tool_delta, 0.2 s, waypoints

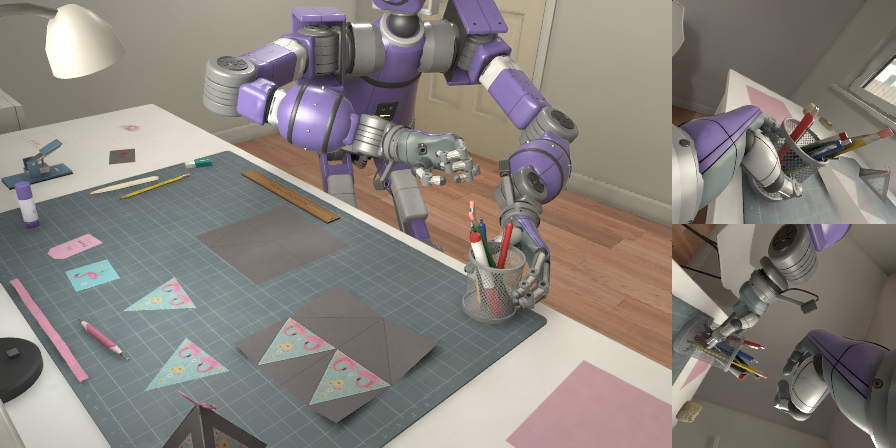R 183 378 833, 2 0 -100, 99 -15 2, 3, tips 18 34 107, 18 60 108, 6 43 74, -10 41 66. L 249 505 753, -74 34 -58, -62 0 79, 74, tips 15 -4 125, 21 -93 126, 4 -93 125, -13 -92 121. Camera 559, 1 48 88, 100 -1 0

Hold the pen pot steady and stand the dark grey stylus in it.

R500499496500500500501t500499500i500500500m500500499r500500499 L500500500500500500502t500501500i500499500m500498500r500499500
